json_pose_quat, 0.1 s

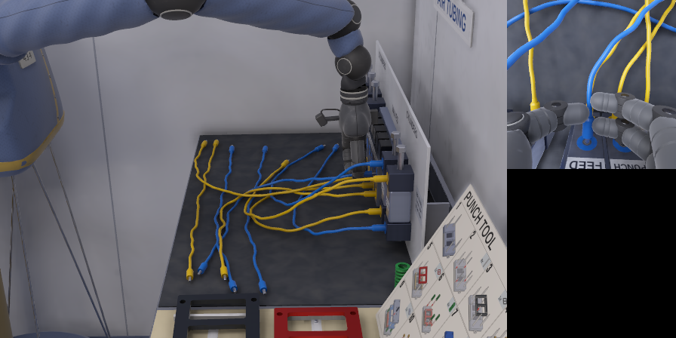R 920 -196 103, 5 -1 -100, 0 100 -1, 2, tips 0 -14 159, 15 8 161, -15 12 160. Base. Camera 774 -1792 821, -5 91 -40, 100 4 -3
{"arm": {"position": [0.920, -0.196, 0.103], "rotation": [0.026, -0.001, 1.000, -0.003], "gripper": 0.002, "thumb": [0.000, -0.014, 0.159], "index": [0.015, 0.008, 0.161], "middle": [-0.015, 0.012, 0.160]}, "base": [0.000, 0.000, 0.000]}

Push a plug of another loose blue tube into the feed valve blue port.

{"arm": {"position": [0.927, -0.198, 0.104], "gripper": 0.000, "thumb": [0.000, -0.010, 0.157], "index": [0.015, 0.004, 0.159], "middle": [-0.015, 0.010, 0.159]}}
